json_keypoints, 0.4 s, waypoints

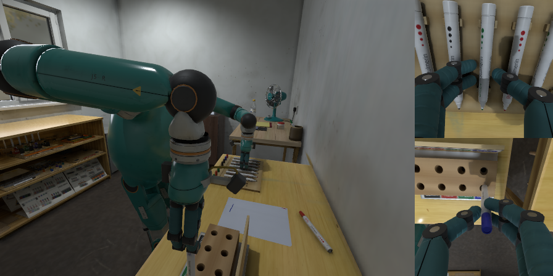R 395 -533 175, 0 -2 -100, 9 -100 2, 3, tips 0 -11 146, 12 8 146, -12 9 147. L 409 109 25, -1 1 -100, 0 100 1, 20, tips 0 19 145, 12 -18 146, -12 -17 146. Base. Camera 501 -767 428, -30 91 -28, 95 32 1
{"right": {"points": [395.1, -530.1, 294.8, 393.7, -521.2, 174.6, 395.7, -544.0, 175.1], "thumb": [0.0, -11.1, 145.9], "index": [11.5, 8.4, 145.9], "middle": [-11.5, 9.3, 147.3]}, "left": {"points": [410.0, 108.6, 145.5, 409.0, 129.2, 25.6, 409.0, 89.5, 25.3], "thumb": [0.0, 19.4, 145.4], "index": [11.5, -17.5, 146.3], "middle": [-11.5, -17.4, 146.2]}, "base": [0.0, 0.0, 0.000]}

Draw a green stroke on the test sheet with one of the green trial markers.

{"right": {"points": [395.7, -529.9, 303.1, 394.4, -522.4, 182.9, 396.1, -542.3, 183.3], "thumb": [0.0, -5.6, 143.6], "index": [11.5, 6.5, 145.9], "middle": [-11.5, 3.9, 145.4]}, "left": {"points": [410.5, 108.9, 143.3, 409.5, 130.4, 23.4, 409.4, 88.4, 23.2], "thumb": [0.0, 18.9, 145.9], "index": [11.5, -19.5, 147.2], "middle": [-11.5, -19.3, 147.2]}}
